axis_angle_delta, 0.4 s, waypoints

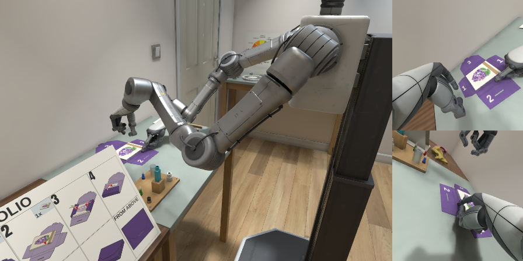R 717 50 796, 9 15 -98, 49 85 18, 0, tips 27 86 102, 31 122 130, 5 43 70, -11 41 63. L 712 245 954, -5 0 -100, -100 7 5, 11, tips 16 -30 121, 18 -69 122, 7 -47 79, -11 -43 70. Base. Camera 61 962 1398, 39 -82 -41, -90 -43 1

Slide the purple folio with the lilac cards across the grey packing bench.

right position: -3.2 -1.9 -0.2; rotation: -0.98 -0.03 -0.18 0.4; thumb: 0.0 0.0 0.0; index: 0.0 -0.5 0.1; middle: 0.0 0.0 -0.1; ring: 0.0 0.0 0.0
left position: 0.0 -0.1 0.0; gripper: 1.9; thumb: -0.1 0.4 0.1; index: -0.1 -0.6 0.2; middle: 0.0 0.0 0.1; ring: 0.0 0.0 0.1
base: -0.1 0.0 0.0
